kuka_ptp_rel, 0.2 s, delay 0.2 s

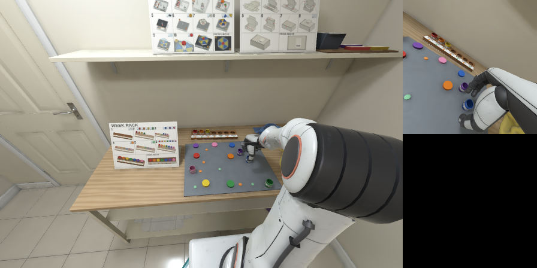R joints 27 4 124 33 22 -57, 564 -186 114, 2 0 -100, 99 -14 2, 62, tips 21 25 177, 34 108 178, 9 108 178, -14 57 94, -30 55 84. Torso joints 458. Base. Camera 27 148 736, 77 -7 -63, -9 -100 0

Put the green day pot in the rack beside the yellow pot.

PTP_REL {A1 6.72, A2 -2.50, A3 2.58, A4 2.13, A5 5.08, A6 -10.51}
GRIP(61.6)
